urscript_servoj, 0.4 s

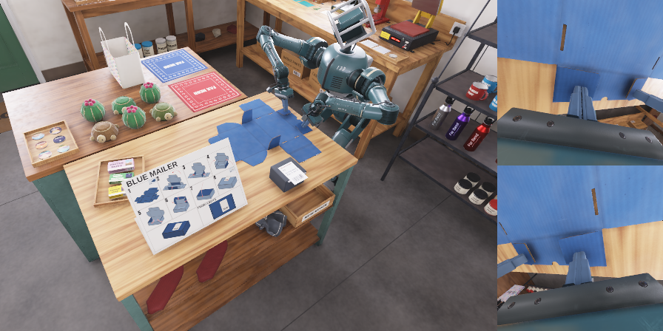R joints 113 33 -112 115 110 -55 75, 390 -36 26, 0 34 -94, -3 -94 -34, 0. L joints 106 52 -105 118 107 -65 61, 395 127 25, 0 -35 -94, -3 -94 35, 0. Torso joints 247. Base. Camera 1426 1004 1054, -42 -55 -72, -82 57 4
servoj([1.9665, 0.5827, -1.9577, 2.0079, 1.9122, -0.9546, 1.3078]) # right
rq_move(255) # right
servoj([1.8460, 0.9031, -1.8343, 2.0659, 1.8642, -1.1343, 1.0602]) # left
rq_move(254) # left
set_torso([0.247])
set_base([0.000, 0.000, 0.0000])

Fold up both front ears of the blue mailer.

servoj([2.1114, 0.6192, -1.8667, 1.9104, 2.0975, -1.2198, 1.2066]) # right
rq_move(140) # right
servoj([2.0121, 0.9127, -1.7550, 1.9651, 2.0181, -1.3981, 1.0028]) # left
rq_move(138) # left
